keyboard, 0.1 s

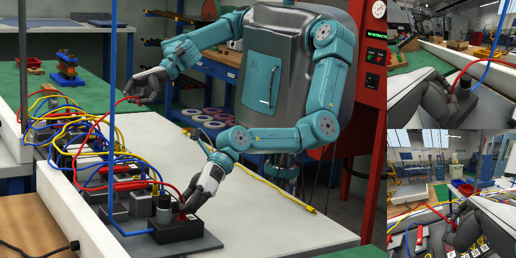R -135 399 1590, -14 74 -66, -98 0 21, 2, tips 19 34 106, 18 58 107, 6 45 63. L 0 558 1248, -64 76 -9, -13 1 99, 0, tips 19 -36 104, 19 -53 107, 6 -45 65. Base. Camera 633, 2 28 96, 100 -6 0

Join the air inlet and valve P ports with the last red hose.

R> x2 L> a1 r4
